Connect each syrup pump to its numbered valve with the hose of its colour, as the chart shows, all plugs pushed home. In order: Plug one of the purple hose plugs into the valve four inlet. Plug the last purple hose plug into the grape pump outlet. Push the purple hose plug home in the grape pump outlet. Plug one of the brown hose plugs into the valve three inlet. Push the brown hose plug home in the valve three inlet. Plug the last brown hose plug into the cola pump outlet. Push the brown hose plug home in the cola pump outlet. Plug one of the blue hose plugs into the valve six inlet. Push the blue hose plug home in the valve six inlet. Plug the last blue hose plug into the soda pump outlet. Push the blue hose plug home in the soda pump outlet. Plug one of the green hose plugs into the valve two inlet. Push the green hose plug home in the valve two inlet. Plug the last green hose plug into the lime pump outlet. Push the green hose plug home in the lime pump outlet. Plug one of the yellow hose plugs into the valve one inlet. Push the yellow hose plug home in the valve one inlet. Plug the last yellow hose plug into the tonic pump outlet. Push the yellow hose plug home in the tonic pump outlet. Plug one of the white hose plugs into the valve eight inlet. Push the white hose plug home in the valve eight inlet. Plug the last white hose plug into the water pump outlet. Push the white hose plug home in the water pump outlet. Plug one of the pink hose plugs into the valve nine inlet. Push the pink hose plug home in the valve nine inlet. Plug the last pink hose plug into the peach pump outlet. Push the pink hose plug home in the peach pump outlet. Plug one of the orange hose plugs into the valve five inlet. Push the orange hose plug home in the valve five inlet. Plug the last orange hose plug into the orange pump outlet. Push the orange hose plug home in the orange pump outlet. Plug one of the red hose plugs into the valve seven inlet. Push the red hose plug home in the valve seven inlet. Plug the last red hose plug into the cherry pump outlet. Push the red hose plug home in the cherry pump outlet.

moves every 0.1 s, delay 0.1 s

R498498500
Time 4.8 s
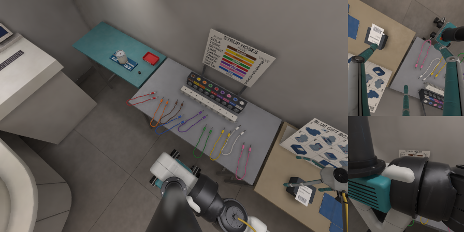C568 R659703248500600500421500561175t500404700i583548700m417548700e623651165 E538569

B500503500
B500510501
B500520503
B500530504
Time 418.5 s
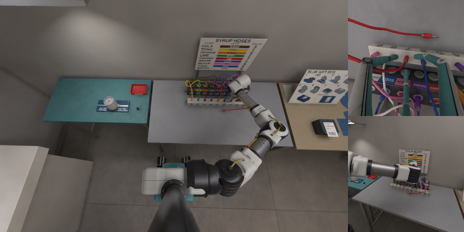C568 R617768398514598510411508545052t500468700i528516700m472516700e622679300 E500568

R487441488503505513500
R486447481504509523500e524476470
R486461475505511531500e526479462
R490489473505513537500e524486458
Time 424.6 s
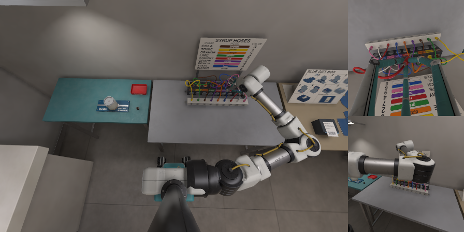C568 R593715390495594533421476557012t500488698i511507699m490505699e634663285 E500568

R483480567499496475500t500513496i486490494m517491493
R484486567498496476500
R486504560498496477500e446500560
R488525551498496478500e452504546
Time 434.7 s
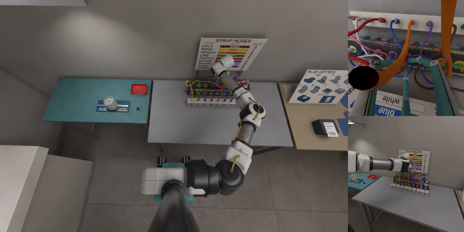C568 R591755426517598514411508545011t500489699i510506699m489506699e598678325 E500568

Rm510495496
Rt500511496i488493495m513493494
Rt500517493i480488491m521488490
Rt500523491i474484487m527485487
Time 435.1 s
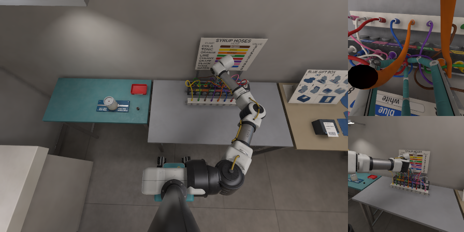C568 R591755426517598514411508545011t500489699i509506699m489506699e598678325 E500568

Rt500520492i477486489m524486489
Rt500522491i474484487m527484487
R499502499t500519492i477486489m524486488
R499505499t500518493i479487490m523487489
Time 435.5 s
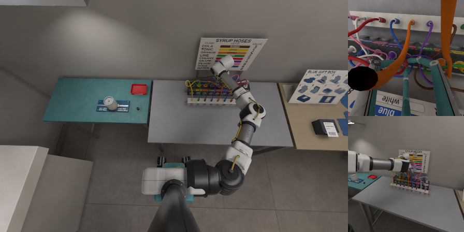C568 R591755426517598514411508545009t500490699i509506698m489506699e598678325 E500568

R499508498t500519493i477486490m524486489
R499509499t500522492i474485488m528484487
R499509499t500524490i472483486m531483485
Rt500525489i470482484m532482483
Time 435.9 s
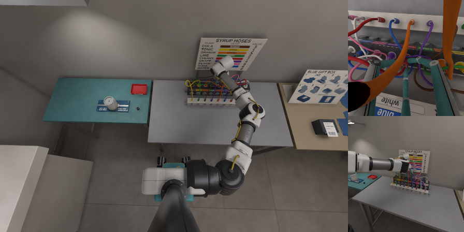C568 R591756427517598515411508545009t500490699i508506698m489506699e598679326 E500568

Ri471482485
hold
hold
R499506499t500528488i468480483m536480481
R499510499i467480482m537480480
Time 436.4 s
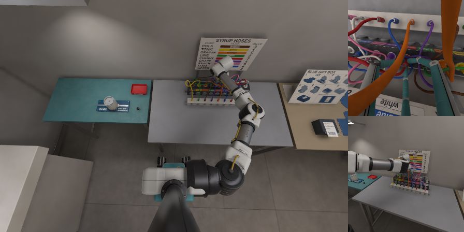C568 R591757427517598515411508545009t500490698i508505698m488506699e598679326 E500568

R499514499
R499517499t500529487i467480482
R499516499
R499515499499500500500
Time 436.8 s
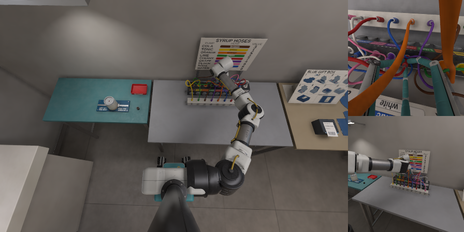C568 R591758428517597515411508545008t500490698i507505697m488505699e598680327 E500568

hold
hold
hold
hold
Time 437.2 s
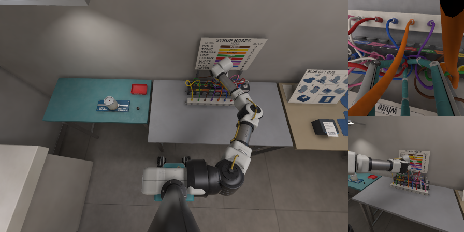C568 R591760427517597514411509545009t500491698i506507697m487504699e597681327 E500568

R499508499
R499509499
R499510499
R499511500
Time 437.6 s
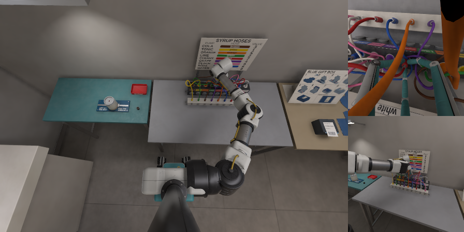C568 R591760427517597515411509545009t500491698i505507697m486504699e597681327 E500568

hold
R499511500
hold
hold
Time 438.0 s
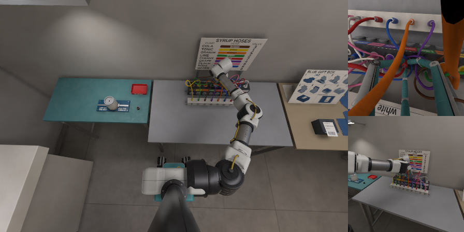C568 R592761428517597515411509545008t500491698i505507697m486503699e597681328 E500568

R499505500t500525489i473481485m535484482
R499500500t500510496i489490495m520493492
R499498500t500493500i507501501m501504498
R499497499t500488502i514505503m494508500
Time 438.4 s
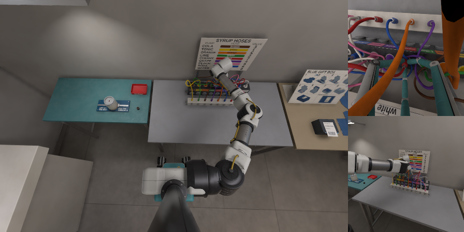C568 R591760427517598514411509545010t500489698i506506697m486503699e597681327 E500568

R499494499t500487502i515506503m494509501
R499491498t500489502i515507503m494506501
R499486497t500492501i514507503m498501500
R498481497t500494501i513507503m500499500
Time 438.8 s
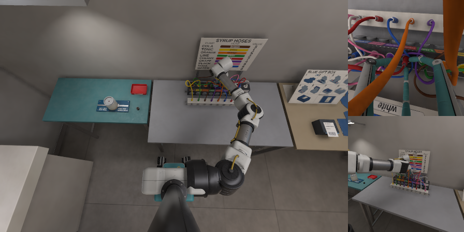C568 R591759426517598514411509545030t500478699i516509698m480512699e597680325 E500568

R498473498
R497466498t500503499i495498499m505497498
R497462499t500511497i484492495m513492495
R496462499t500517495i476487492m519489493
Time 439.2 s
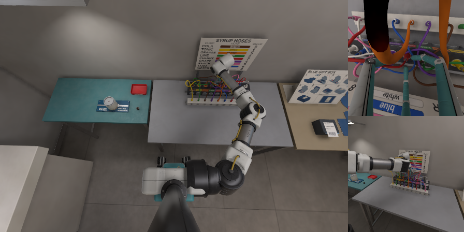C568 R590750426517598514411509545029t500478699i519510699m483510698e598677325 E500568

R496467499t500497502i504503502m494503503
R497473499t500489504
R498483498
Rt500498501
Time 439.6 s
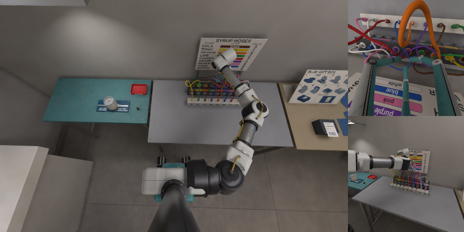C568 R589740426517598514411509545029t500478700i517510699m482510699e599673326 E500568

Rt500501500
R498498499t500501499
hold
hold
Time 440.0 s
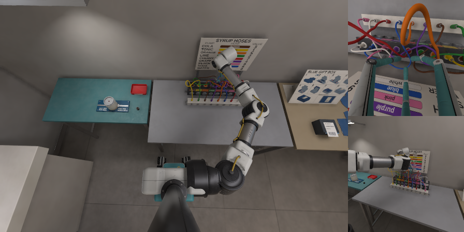C568 R589739426517598514411509545032t500478700i519511700m481511700e599673326 E500568

hold
hold
hold
hold
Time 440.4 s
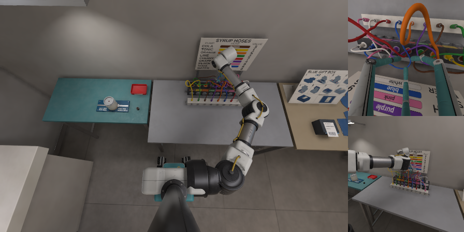C568 R589739426517598514411509545032t500478699i519511700m480511700e599673326 E500568

Re496507501
Re493515500
Re490520501
Ri501500500m500501500e488521501
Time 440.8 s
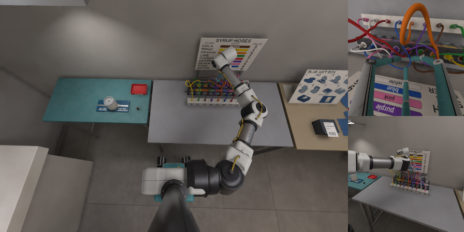C568 R589739426517598514411509545032t500478699i519511700m480511700e599674326 E500568

R499493498t500494500i506503500m495504500
R499485497t500491500i508505500m492505500e494505502
R498472497
R496462496
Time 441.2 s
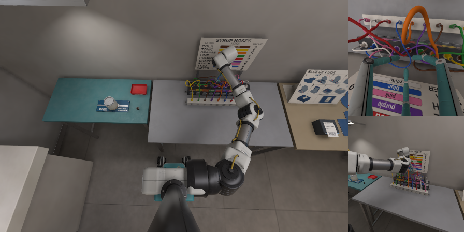C568 R589737426517598514411509545047t500470699i526515700m475515700e596679326 E500568

R495449495t500499500
R493439492
R493431489
R492428487e503468505
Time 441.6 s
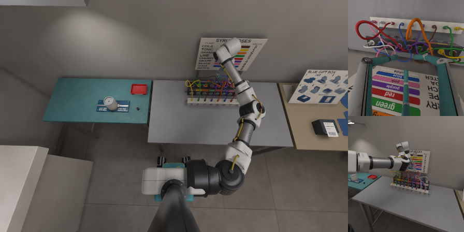C568 R588720424517598514411509545051t500468699i527516700m473516700e597675327 E500568

R493433478e511469499
R495444464
R497464451502507502500
R499485444507517505500
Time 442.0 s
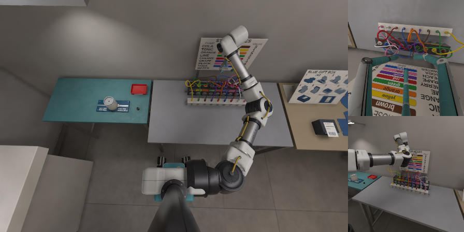C568 R586699416517597515411508546051t500468699i527516700m473516700e601665326 E500568

R501501445511526507500
R501509451513532510500
R501510457513534511500
R500510461513535513500
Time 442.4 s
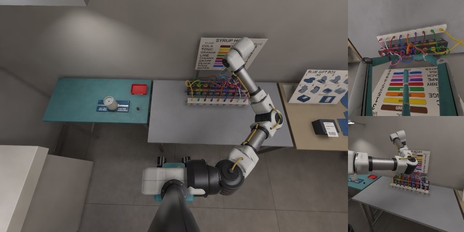C568 R586699400514596523428494569051t500468699i527516700m473516700e613672315 E500568

R500509464512534514500
R500509465512534515500
R500508466512533515500
R500508466512533516500
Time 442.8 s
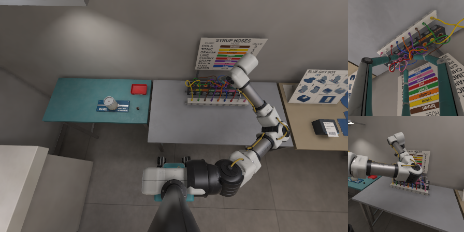C568 R586702389510594533462473589051t500468699i527516700m473516700e622678301 E500568

R500508466512533517500
R500509465511533518500e528493443
R501509464511532519500
R501509463510530519500
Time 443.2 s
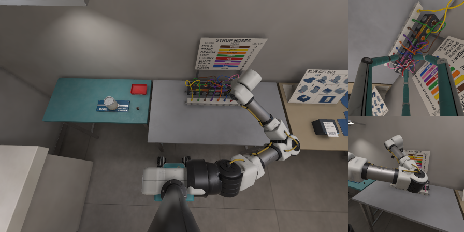C568 R587706379507590542504457590051t500468699i527516700m473516700e631680285 E500568

R500508466509526517500
R499507470507521515500
R498505476505517512500
R502503482504513509500e507387457
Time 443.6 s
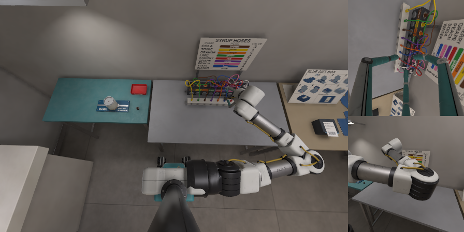C568 R588709369504586550538452579051t500468699i527516700m473516700e639669265 E500568

R502501488503508506500e492362471
R497501492e473346490
R493500496502502502500e456357507
R494500498502502502500e445377515
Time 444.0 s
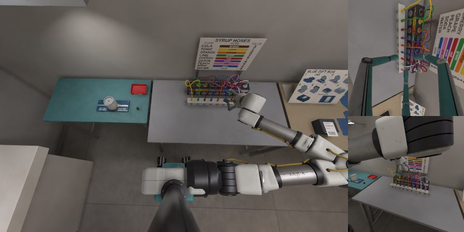C568 R588709366504585553549452573051t500468699i527516700m473516700e638630255 E500568

R495501494500502503500e438397518
R496501490499500503500e449429514
R497501491e470462507
Re489487501
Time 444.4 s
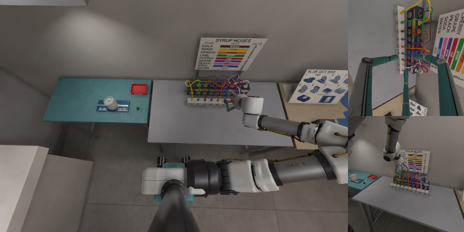C568 R587710364503584553552453572051t500468699i527516700m473516700e621593261 E500568

R501500498499500501500
hold
R499499499
hold
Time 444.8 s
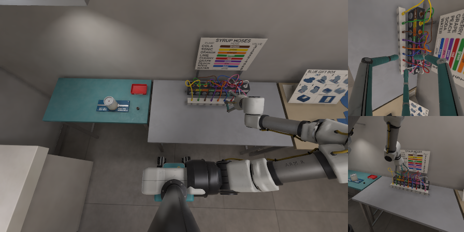C568 R588710363502585553552454572051t500468699i527516700m473516700e617589262 E500568

hold
hold
R498499499
hold
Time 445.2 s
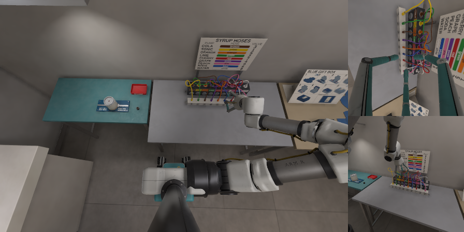C568 R587710363502585553552454572051t500468699i527516700m473516700e617589262 E500568

hold
hold
hold
hold
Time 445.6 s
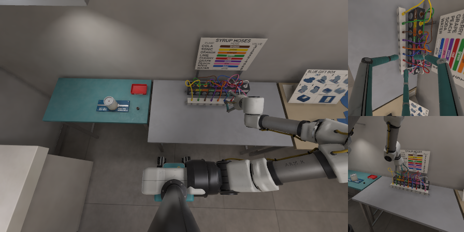C568 R587710363502585553552454572051t500468699i527516700m473516700e617589262 E500568

done
